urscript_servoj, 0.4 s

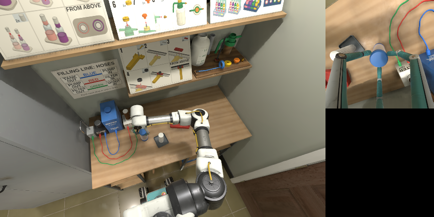R joints 70 27 -86 107 71 -90 46, 522 -16 974, 1 1 -100, 83 56 1, 57, tips 0 -36 199, 26 17 199, -33 18 199. Torso joints 506. Camera 44 -27 2018, 51 -16 -84, -31 -95 0
servoj([1.2241, 0.4681, -1.5057, 1.8700, 1.2380, -1.5683, 0.8001])
rq_move(172)
set_thumb([0.000, -0.036, 0.199])
set_index([0.026, 0.017, 0.199])
set_middle([-0.033, 0.018, 0.199])
set_torso([0.506])

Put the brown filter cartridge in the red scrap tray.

servoj([1.3311, 0.3595, -1.4810, 1.7737, 1.2491, -1.6285, 0.6844])
rq_move(164)
set_thumb([0.000, -0.037, 0.199])
set_index([0.033, 0.019, 0.199])
